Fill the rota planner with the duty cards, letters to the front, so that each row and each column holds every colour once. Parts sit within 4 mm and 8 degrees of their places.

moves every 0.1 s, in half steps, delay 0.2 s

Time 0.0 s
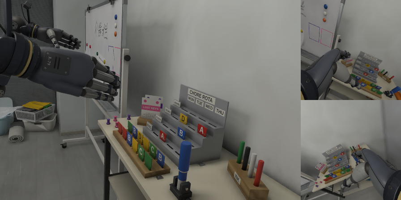C516 R469527369504545589600501495096t515488623i521606624m504606625r487607622l472604602e438582301 L413517506579549464451515414096t515512623i521394624m504394625r487393622l472396602e330571502

hold
R500496500 L500496500
R500484500e500484500 L500484500e500484500
R500470500e497470501 L500470500e500470500
R498456499e500458500 L498456499e500458500
R498448499e505448498 L498448499e504450502
R500448500e505448498 L500448500e504450502
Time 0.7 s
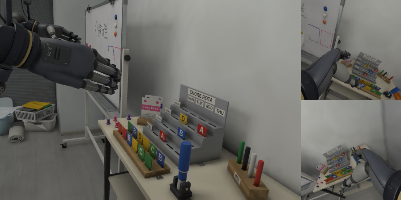C516 R469521369504545589600501495096t515488623i521606624m504606625r487607622l472604602e438576301 L413511506579549464451515414096t515512623i521394624m504394625r487393622l472396602e330565502

R500454500e503452499 L500454500e502454501
R500458500e500458500 L500458500e500458500
R500456500e500458500 L500456500e500456500
R500456500e500458500 L500456500e500456500
R500458500e500460500 L500458500e498458499
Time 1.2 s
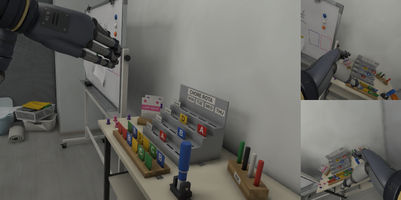C516 R469508369504545589600501495096t515488623i521606624m504606625r487607622l472604602e439563300 L413498506579549464451515414096t515512623i521394624m504394625r487393622l472396602e330553502

R500460500e500460500 L500460500e498460499
R500462500e497462501 L498460499e498460499
R500468500e492470503 L498468499e495468497
R498482499e490484502 L500482500e495482497
L499496502
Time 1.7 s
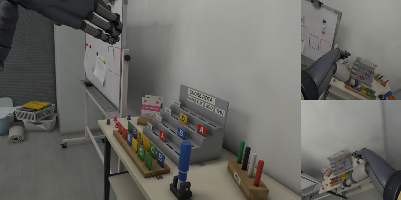C516 R470497369504545589600501495096t515488623i521606624m504606625r487607622l472604602e438552301 L413487506579549464451515414096t515512623i521394624m504394625r487393622l472396602e330542502

hold
hold
hold
hold
B504500501
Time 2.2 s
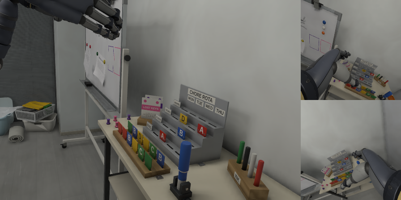C516 R469497369504545589600501495096t515488623i521606624m504606625r487607622l472604602e438552301 L413487506579549464451515414096t515512623i521394624m504394625r487393622l472396602e329541502

B514500504
R503500504 B528500509
B542501514
B552501517
R506502512 B559501518
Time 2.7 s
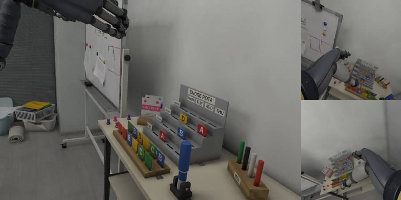C516 R476497379502544590600500497096t515488623i521606624m504606625r487607622l472604602e447552311 L416486515580549466454516413096t515512623i521394624m504394625r487393622l472396602e333541510

B561501518
L499498497 B560501519
B555501517
B547501514
B536500511
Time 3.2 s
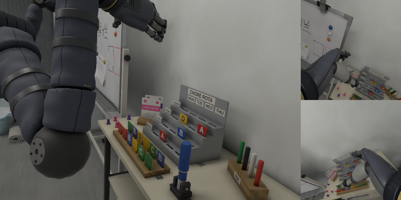C516 R496497414496545589600501504096t515488623i521606624m504606625r487607622l472604602e471552343 L428487545582549471460515410096t515512623i521394624m504394625r487393622l472396602e345541533

B523500506
hold
hold
hold
hold
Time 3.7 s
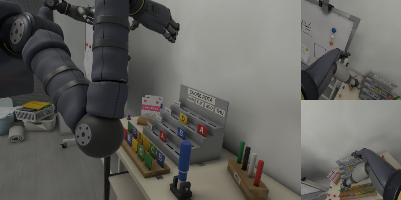C516 R502497426494545589600501506096t515488623i521606624m504606625r487607622l472604602e479552354 L431487555583549473461515409096t515512623i521394624m504394625r487393622l472396602e348541542

hold
hold
hold
hold
hold
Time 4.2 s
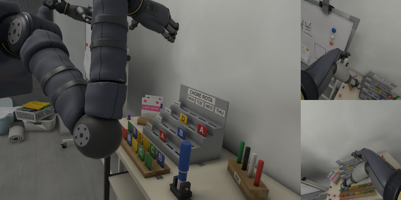C516 R502497426494545589600501506096t515488623i521606624m504606625r487607622l472604602e478552354 L431487555583549473462515409096t515512623i521394624m504394625r487393622l472396602e348541542

hold
hold
Rr500498500
Ri501500500m501500500r500475500l501490505
Ri502500500m502500500r501445484l504460505
